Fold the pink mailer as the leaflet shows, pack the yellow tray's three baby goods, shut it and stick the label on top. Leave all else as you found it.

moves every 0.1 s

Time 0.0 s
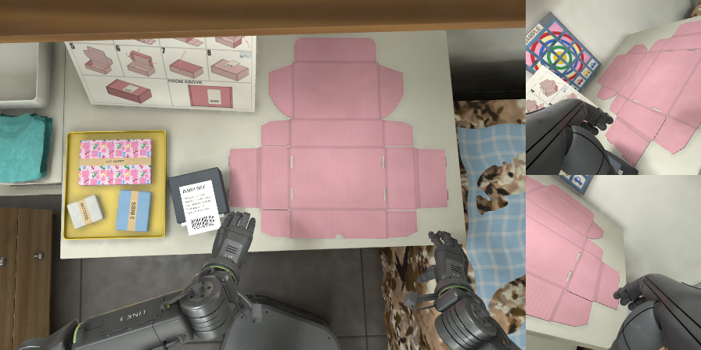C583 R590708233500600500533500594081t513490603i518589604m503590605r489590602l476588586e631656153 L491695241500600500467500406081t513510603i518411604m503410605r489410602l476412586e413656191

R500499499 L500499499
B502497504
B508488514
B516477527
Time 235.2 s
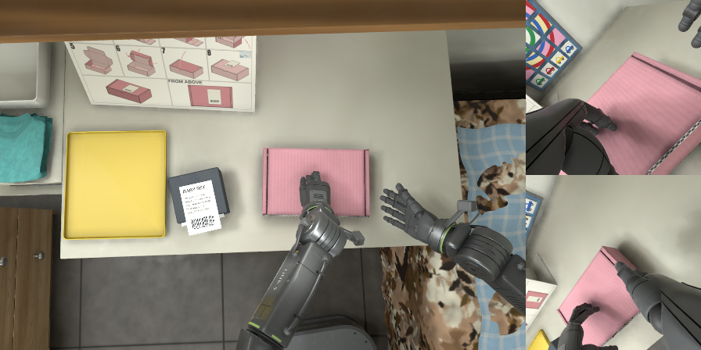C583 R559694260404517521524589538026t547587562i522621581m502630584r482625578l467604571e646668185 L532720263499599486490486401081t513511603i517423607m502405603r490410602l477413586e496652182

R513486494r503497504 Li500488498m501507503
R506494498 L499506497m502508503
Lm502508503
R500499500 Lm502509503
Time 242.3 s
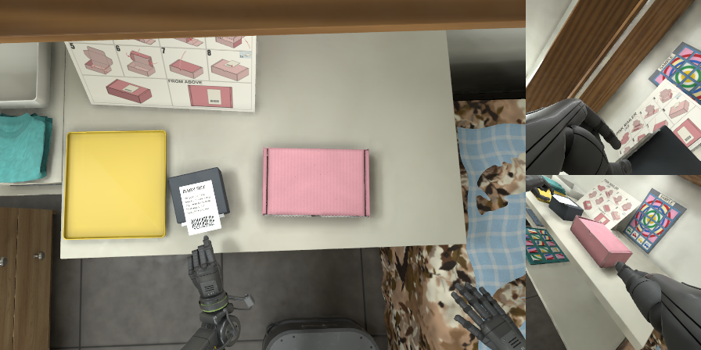C583 R610711198480598504456487589026t547587562i522621581m503629585r485622582l467604571e687650131 L470723240479539590508592462008t513477603i514450604m505463561r492466554l482467549e447676149

L496500517t501485496i502512496m500500498r500500498l500500498e507508504
L496499515t499501501i499495501m500500501r500500501l500500501e506506503
L497499513r500500501l500500501e506506504
L498500508t499509503e504504502
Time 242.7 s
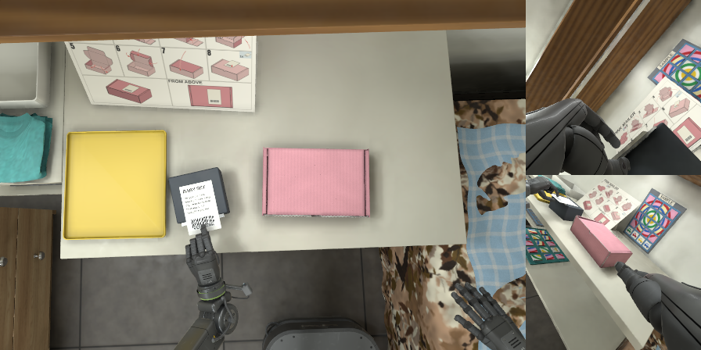C583 R610711198480598504456487589026t547587562i522621581m503629585r485622582l467604571e687650131 L469723247479539590508592462008t512476604i513446605m505463562r492466555l482467550e450679151

hold
L499499500
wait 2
L500499499t500495500i500503500
Lt500493500i500505500
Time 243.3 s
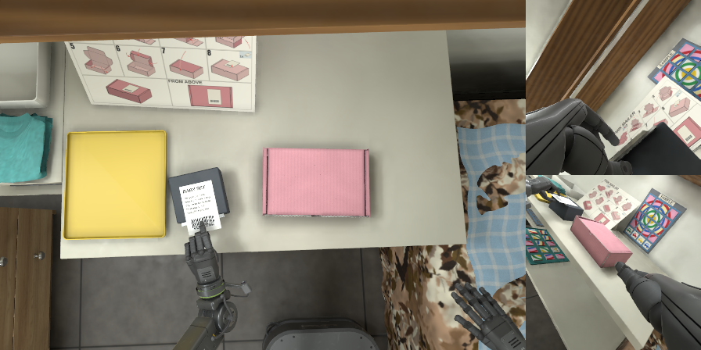C583 R610711198480598504456487589026t547587562i522621581m503629585r485622582l467604571e687650131 L468723248479539590508592462011t512477605i513444605m505463562r491466555l482467550e450679151

hold
Lt500494500i500505500
Lt500494500i500505500
Lt500494500i501505500
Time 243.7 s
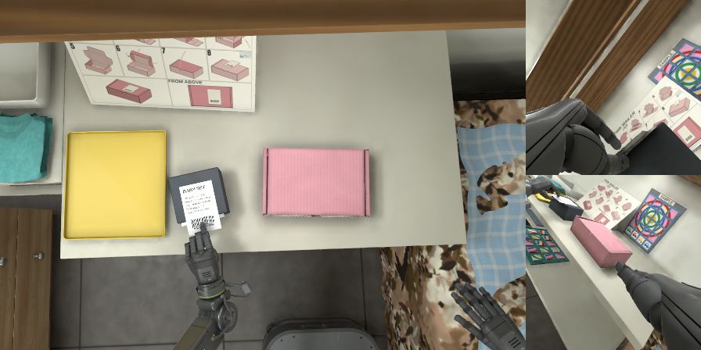C583 R610711198480598504456487589026t547587562i522621581m503629585r485622582l467604571e687650131 L468723248479539590508592462000t512469605i513450606m505463562r491466555l482467550e450679151

Lt500494500i501506500
Li501506500
L500498499t500496499i500503499
L500492500t501492497i501507497m500500499r500500499l500500499
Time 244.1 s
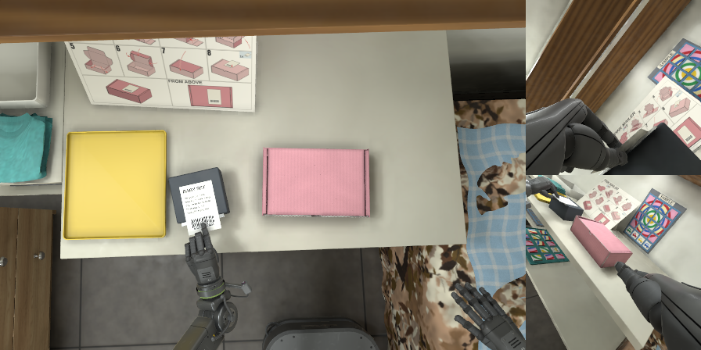C583 R610711198480598504456487589026t547587562i522621581m503629585r485622582l467604571e687650131 L468723247479539590508592462000t512466605i514454606m505463562r491466555l482467550e450679151

L500484500t502487495i502511495m500500497r500500497l501500498e494497493
L500478500t502485494i502510495
L500475498m500500497l501500498
L500467498m500500497r500500498l501500498
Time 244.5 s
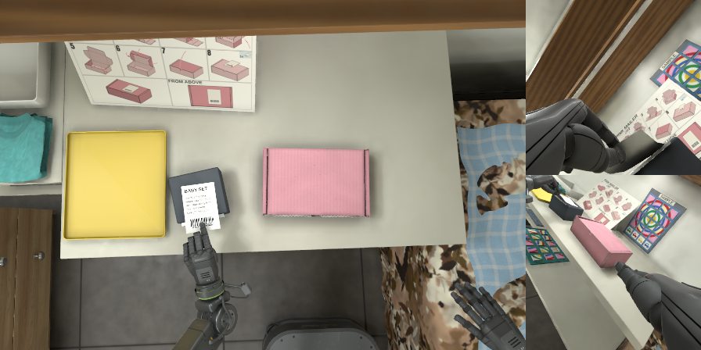C583 R610711198480598504456487589026t547587562i522621581m503629585r485622582l467604571e687650131 L468717248479539590508592462000t512463604i514455606m505463559r492466553l482467548e447677148

L502460499t502489496i502511495r500500498
L511459499500501500500t502491496i502512495m500500497r500500498l500500498
L521465498500502500500r500500498l500500498
L533477497500504500500
